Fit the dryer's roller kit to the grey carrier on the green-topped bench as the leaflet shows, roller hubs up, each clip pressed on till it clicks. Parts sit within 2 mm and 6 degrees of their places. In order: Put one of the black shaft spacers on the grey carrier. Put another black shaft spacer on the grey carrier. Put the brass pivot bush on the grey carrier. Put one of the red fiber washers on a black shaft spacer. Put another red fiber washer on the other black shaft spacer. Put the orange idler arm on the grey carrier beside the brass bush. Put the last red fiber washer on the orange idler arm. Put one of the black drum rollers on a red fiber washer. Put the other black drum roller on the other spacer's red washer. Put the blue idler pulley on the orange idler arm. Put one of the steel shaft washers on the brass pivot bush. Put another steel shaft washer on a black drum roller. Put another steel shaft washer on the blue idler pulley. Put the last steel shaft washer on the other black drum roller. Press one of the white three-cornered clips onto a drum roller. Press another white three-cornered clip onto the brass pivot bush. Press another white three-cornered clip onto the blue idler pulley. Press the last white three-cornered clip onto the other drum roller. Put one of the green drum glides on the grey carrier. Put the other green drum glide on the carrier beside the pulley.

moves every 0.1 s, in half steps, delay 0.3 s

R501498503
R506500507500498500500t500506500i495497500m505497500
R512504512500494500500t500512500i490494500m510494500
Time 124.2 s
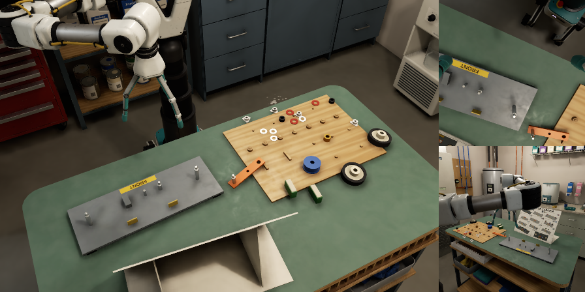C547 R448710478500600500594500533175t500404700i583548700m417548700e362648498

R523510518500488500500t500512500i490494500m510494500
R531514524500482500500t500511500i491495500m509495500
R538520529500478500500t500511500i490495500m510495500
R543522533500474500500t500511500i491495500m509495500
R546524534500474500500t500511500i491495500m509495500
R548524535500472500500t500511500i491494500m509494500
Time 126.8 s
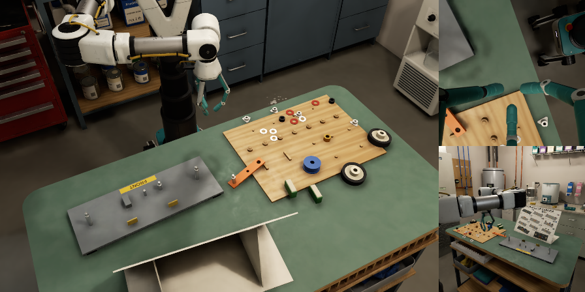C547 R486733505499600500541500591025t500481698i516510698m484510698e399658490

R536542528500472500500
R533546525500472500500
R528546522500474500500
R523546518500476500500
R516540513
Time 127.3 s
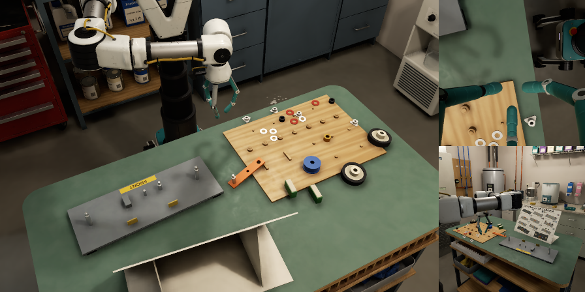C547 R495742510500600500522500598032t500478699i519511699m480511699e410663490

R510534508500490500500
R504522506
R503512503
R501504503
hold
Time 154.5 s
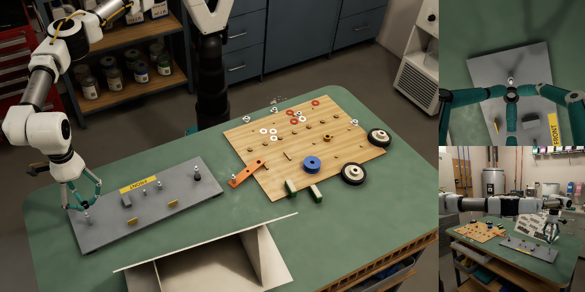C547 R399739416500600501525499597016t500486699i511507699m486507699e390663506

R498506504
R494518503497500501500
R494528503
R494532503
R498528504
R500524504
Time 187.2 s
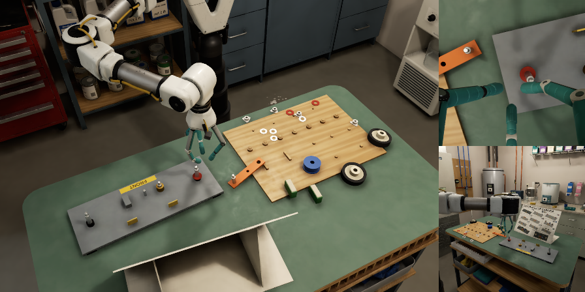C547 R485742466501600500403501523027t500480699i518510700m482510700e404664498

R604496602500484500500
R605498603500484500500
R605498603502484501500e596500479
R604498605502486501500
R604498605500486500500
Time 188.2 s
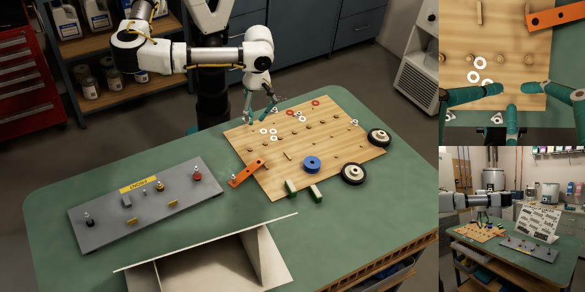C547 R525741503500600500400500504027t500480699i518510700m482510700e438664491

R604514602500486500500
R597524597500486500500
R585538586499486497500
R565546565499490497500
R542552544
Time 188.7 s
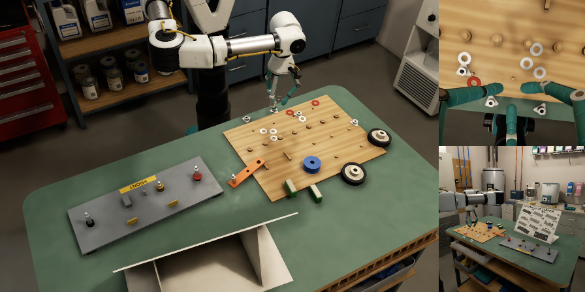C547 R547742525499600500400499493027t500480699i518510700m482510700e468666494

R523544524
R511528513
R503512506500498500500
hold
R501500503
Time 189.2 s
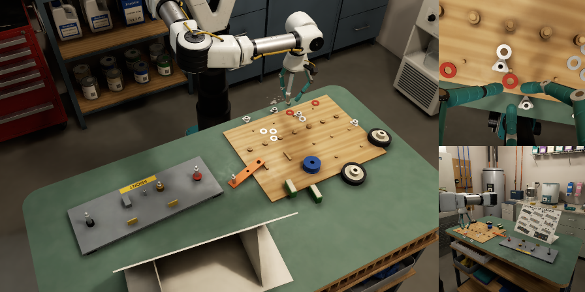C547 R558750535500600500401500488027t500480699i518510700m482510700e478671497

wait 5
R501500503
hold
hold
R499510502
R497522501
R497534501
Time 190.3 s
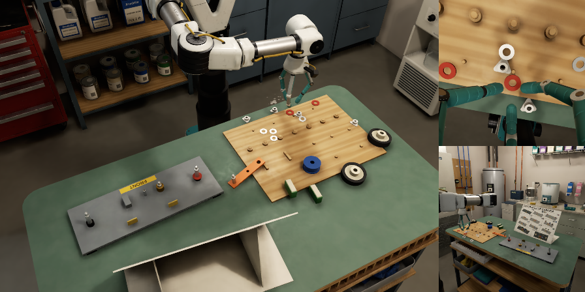C547 R558752535500600500401500487027t500480699i518510700m482510700e478672498

R497540501
R499542502
R501542503
R501534503
R501524503
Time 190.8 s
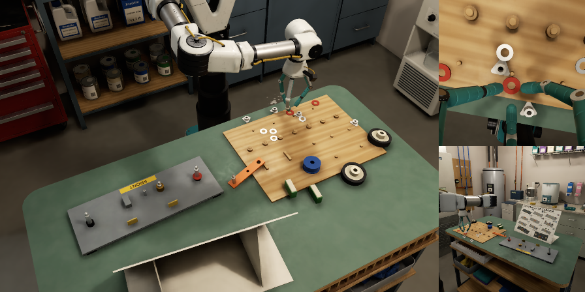C547 R558757535500600500401500487027t500480699i518510700m482510700e478674498

hold
hold
hold
Rt500505500i496497500m505498500
hold
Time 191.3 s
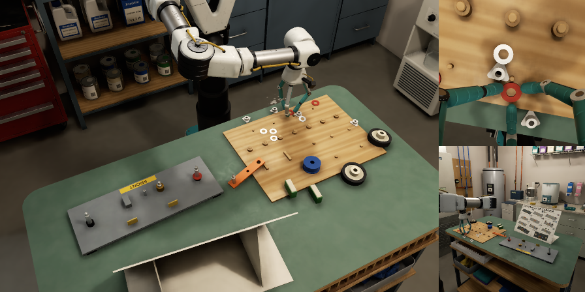C547 R558763535500600500401500487027t500480699i518510700m483510700e478678498

Rt500505500i496497500
Rt500501500i499500500m501500500
Rt500505499i493496498m507496498
R501502503t500509497i488493496m512493496
hold
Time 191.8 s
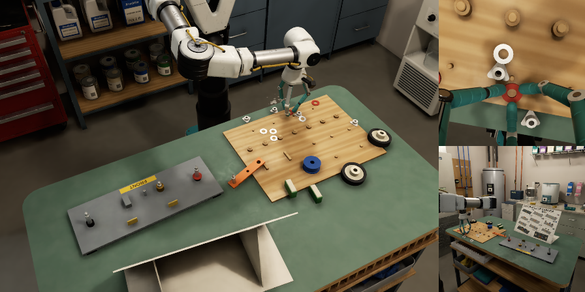C547 R558763535500600500401500487020t500484700i515509700m486508700e478678498

hold
R501478503e499480497
R499452502500502500500e492470493
R491418495e482454488
R476398485500504500500e468446483
R450396466500504500500
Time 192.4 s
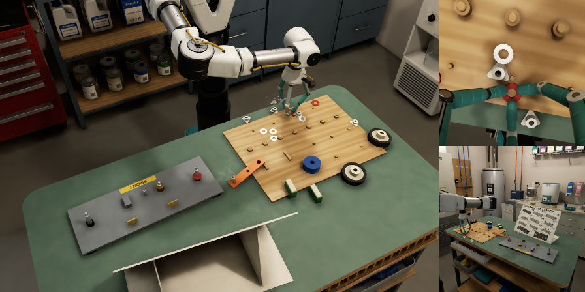C547 R558763535500600500401500487016t500487699i514507699m488507699e478677498

R423408444500506500500
R400432429
R387452420499506502500
R381472414
R379484413501506503500
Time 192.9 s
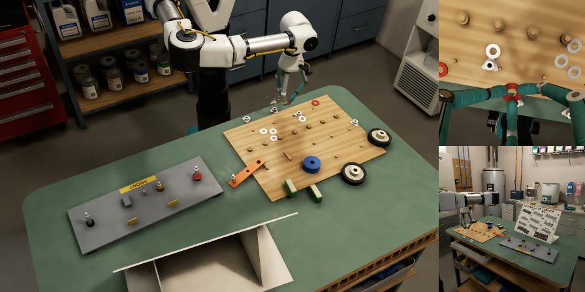C547 R552746530501600500401501489016t500487699i514507699m488507699e470667495

R377494412501506503500
R377498412
R376498414499506502500
R377498412
R377498412500506500500e361494529
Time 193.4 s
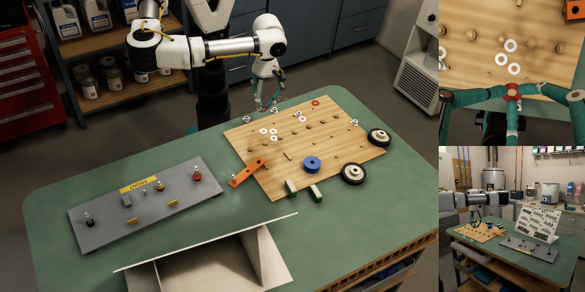C547 R526740511500600500400500493016t500487699i514507699m488507699e437664491

R377498412500506500500
R377498412499506502500
R377498412499506502500
R377498412499506502500
R377498412499506502500
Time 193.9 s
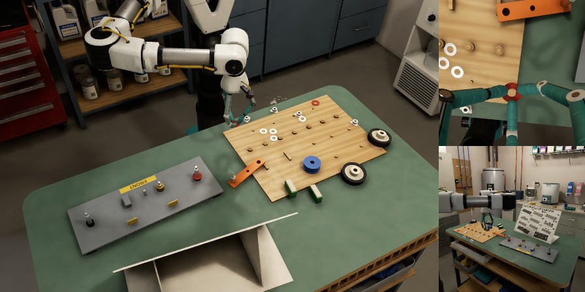C547 R501740494501600500400501497016t500487699i514507699m488507699e410663496

R377498412499506502500
R377496412e422496546
R375496411499506502500e429494546
R375496411
R375498411499506502500
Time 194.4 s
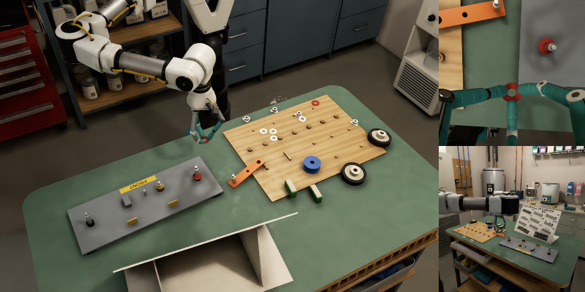C547 R477740476500600500400500501016t500487699i514507699m488507699e391664505

R377498412499506502500
R377498412
R377498412497506501500
R377496412497506501500
R377496412497506501500
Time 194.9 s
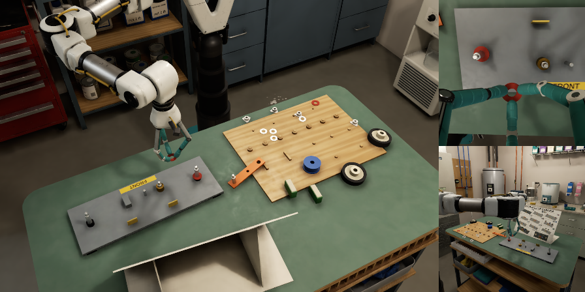C547 R454740459500600500400500504016t500487699i514507699m488507699e382663511

R377496412499506502500
R377498412e507498495
R377498412499506502500e517496486
R378496415497506501500
R386496421
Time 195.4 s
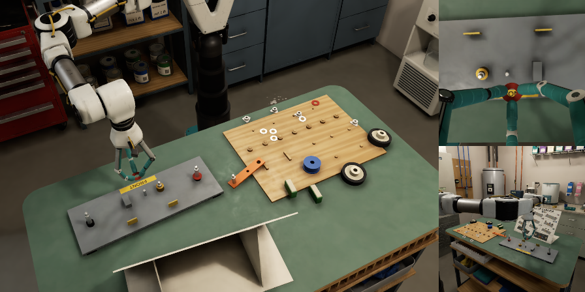C547 R430740441500600500400500508015t500487699i514508699m488507699e379664515

R398496428497504501500
R418496441
R435496456
R460496473
hold
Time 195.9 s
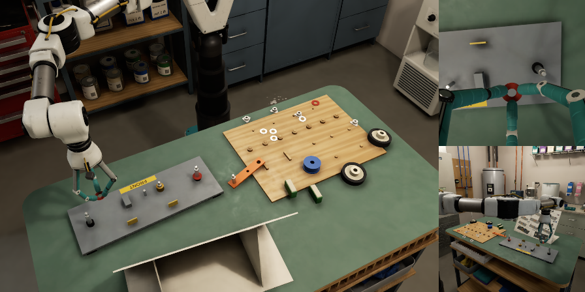C547 R404740423500600500401500512015t500487699i514508699m488507699e384663510

hold
hold
hold
R502496505
Rt500504500i495497499m504497499
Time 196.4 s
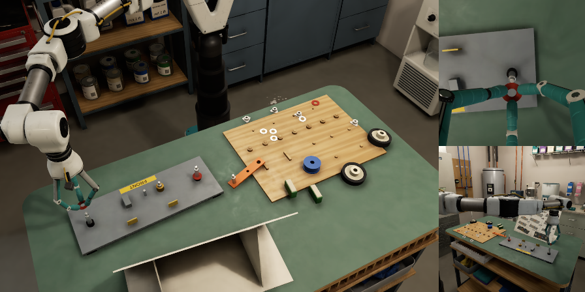C547 R397740418500600500401500512015t500487699i514508699m488507699e387663508

hold
Rt500497503i503502503m497502503
Rt500501501i500500502m500501502
Rt500502501i499500502m501500502
Rt500505500i496498500m504498500
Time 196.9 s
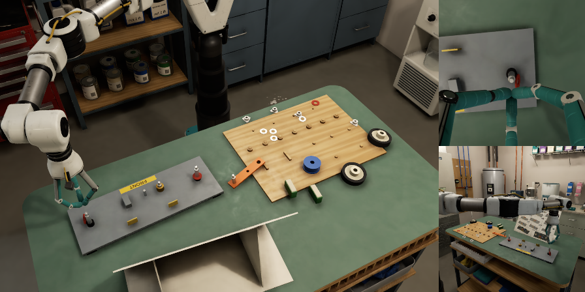C547 R397740418500600500401500512000t500493698i505503697m495502697e387663508

Rt500504500i496498500
R500496504501502498500t500501499i498499499m502499499
R498498504500508496500t500497499i501501499m499500499
R494500503499516493500t500491499i507504499m493504499
R486504504499526490500t500488500i511506500m489506500
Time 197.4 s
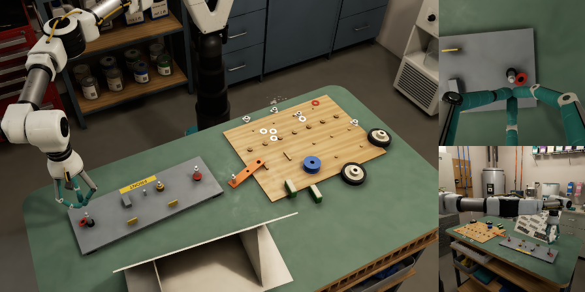C547 R397740418500600500401500512000t500494700i506503700m495503700e387663508

R479506505500534488500t500490500m490506500
R477508505499542486500
R475510504500546484500t500498500i502501500m498501500
R475510504501548482500
R474512506502550480500
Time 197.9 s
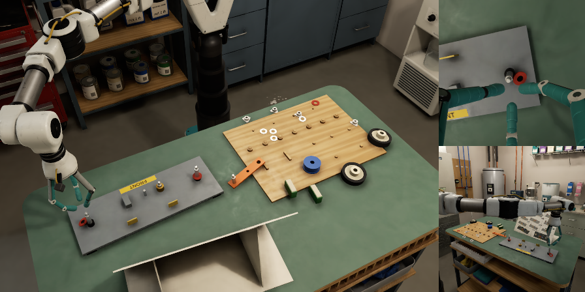C547 R395741418505600499404505526024t500481699i516509700m484509699e386664509

R475512504504550480500
R477516505506548481500
R479518505506548481500
R484522505506548481500
R487520507508546482500
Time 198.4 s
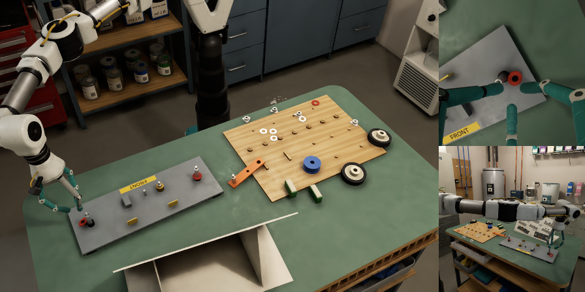C547 R391744418517598497419516556027t500480699i517510700m483510699e384667511

R492518507507540483500
R496514507507530488500
R499512506504520493500
hold
hold
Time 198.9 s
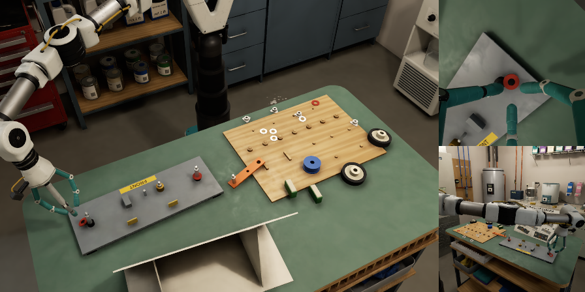C547 R388749418529596495444521580027t500480699i517510700m483510699e385672511

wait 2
R503496506
hold
R506502506501504498500
R510512508501508498500
R514524508504514497500
R517532507504518497500
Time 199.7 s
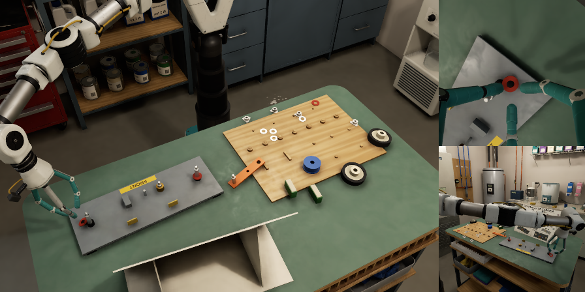C547 R388750418530595495448521583027t500480699i517510700m483510699e385673510

R518536505504518497500
R518540505504516497500
R516534504
R511526506
R509512505
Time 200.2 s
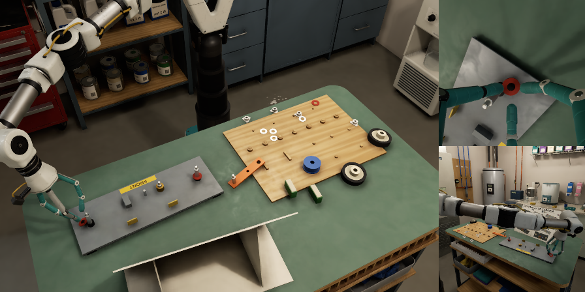C547 R390755418531595494456520587027t500480699i517510700m483510699e385675511

R505504507500502500500
hold
hold
hold
Ri500501500
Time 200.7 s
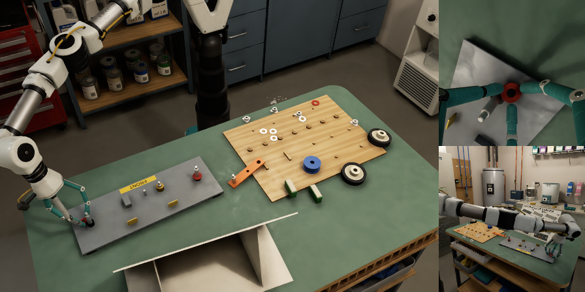C547 R392760417532595494460519590026t500480699i517509699m483510699e386678510

Rt500504500i496498500m504498500
hold
Rt500504500i496498500m504498500
Rt500504500i496498500m504498500
Rt500504500i496498500m504497500
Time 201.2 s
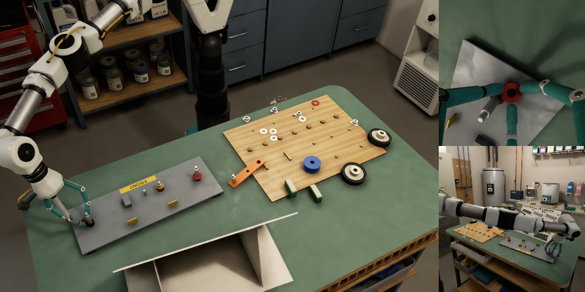C547 R392761417532595494460519590022t500482699i515509699m485509699e386678510

Rt500504500i499500500m504497500
Rt500501500i498499499m501499500
Rt500504498i493496497m506497497
Rt500508497i487493495m511494495
hold
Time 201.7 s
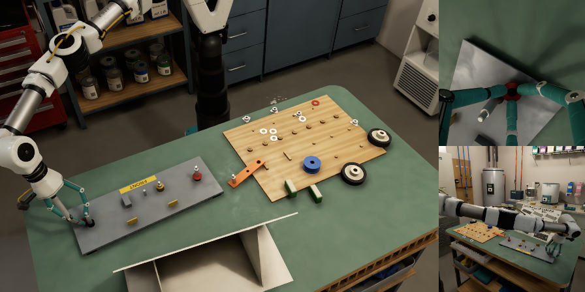C547 R392760417532595494460519590016t500486700i513508700m488507700e386678510

hold
hold
R503482506
R503466506499500502500
R504442505501500510500
R508426507504500518500
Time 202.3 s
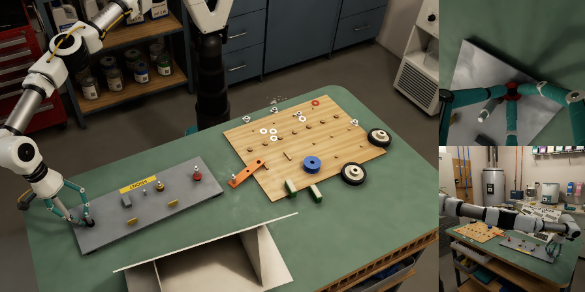C547 R392760417532595494460519590016t500486699i513508700m488507699e386678510

R516412504505500528500
R524410506508500536500
R536420506507500538500
R546438507507500538500
R551460507504500530500
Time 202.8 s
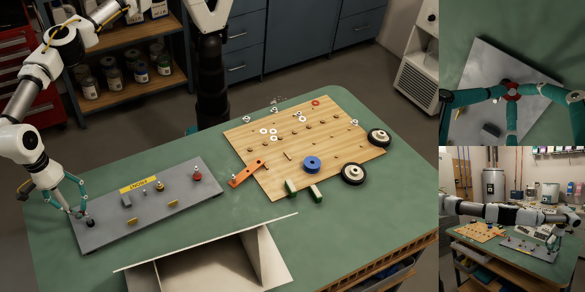C547 R393747417520598496458512590016t500486699i513508700m488506699e384669511

R545478509504500523500
R530490507
hold
hold
hold
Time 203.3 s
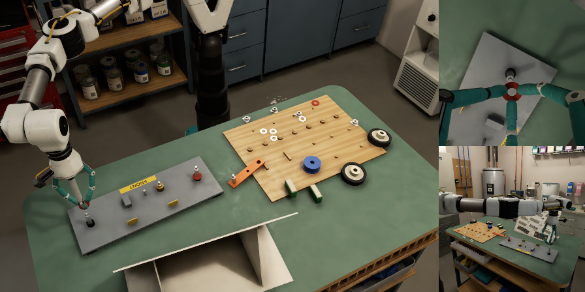C547 R399740418501600499457501590016t500486699i513508700m488507699e386664509

hold
hold
hold
R502496505
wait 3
R498508499
R494518494
R493530492
R493532492
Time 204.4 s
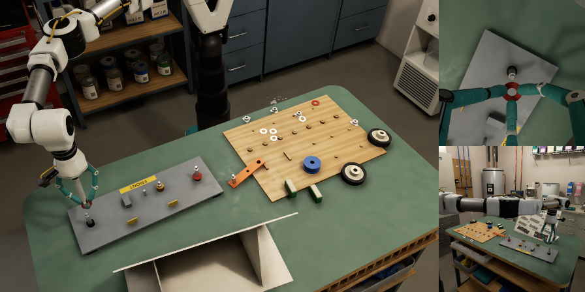C547 R400740419500600500457500590016t500486699i513508700m488507699e387664508

R497528496
R500524500
R501520503
R500518504
R500516504
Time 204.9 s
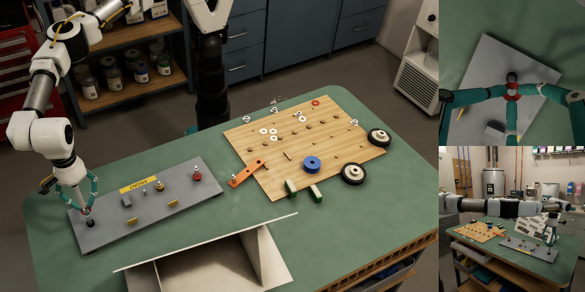C547 R399745417500600500457500590016t500486699i513508700m488507699e389666507

R502518505
R503522504
R502530505
R503544504
R501556503
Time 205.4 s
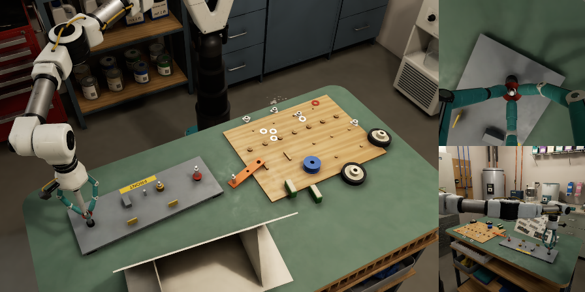C547 R399749416500600500457500590016t500486699i513508700m488507699e390668507

R500562504
R500568504
hold
hold
hold
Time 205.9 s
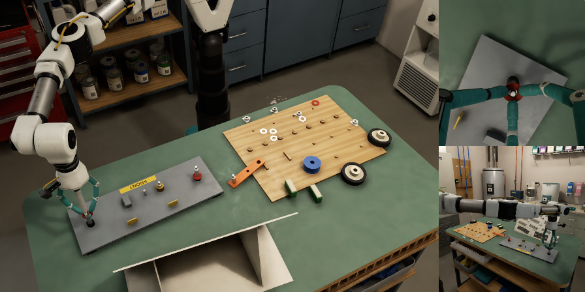C547 R399750416500600497458503591016t500488697i514510697m489508699e391669506

R498546504
R498526504
R498510504
R498496504
R500496504
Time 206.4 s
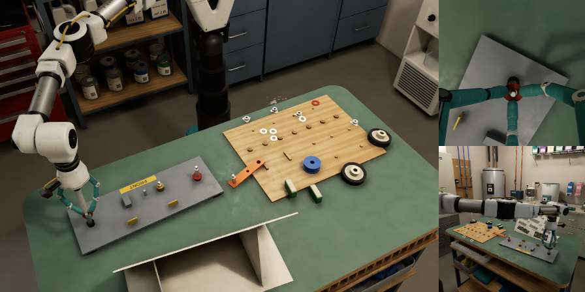C547 R399750416500600496457503590016t500487697i514510696m489507699e391669506

R500496504
hold
hold
hold
R499492502509500491500
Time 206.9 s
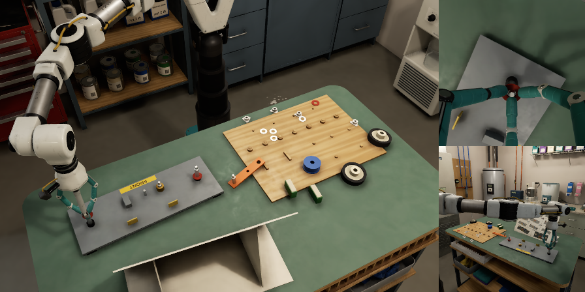C547 R399750416500600499457501590010t500487699i510510698m494503697e390668506

R497488501517500482500
R496488500521500478500
R499482502516500479500t500505499i495492498m502499500e643518435
R502484505t500506498m502498499e616516450
Rt500507498i492491497m504498499e573514471
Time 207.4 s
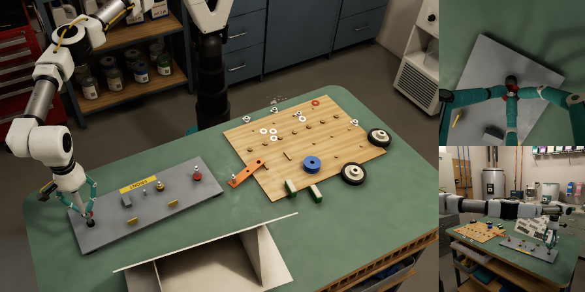C547 R398749416503600503457498590010t500487699i509510699m494503697e394668504

hold
R504492514t500504499i494496498m505498499
Rt500496502i503502502m496503503
Rt500500502i500500502m500501503
Ri499500502m501500502
